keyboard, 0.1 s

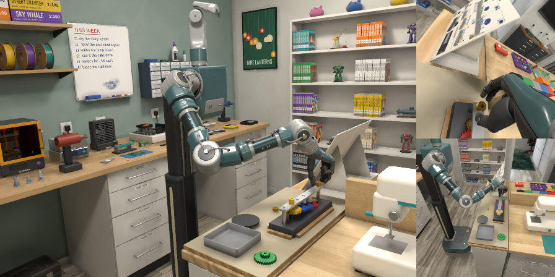R 383 428 1224, -2 100 0, 91 1 43, 33, tips 15 23 124, 24 71 126, 7 70 125, -10 40 66, -21 39 60. Base. Camera 550, -1 20 98, 100 5 0

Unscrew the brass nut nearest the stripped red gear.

> e12
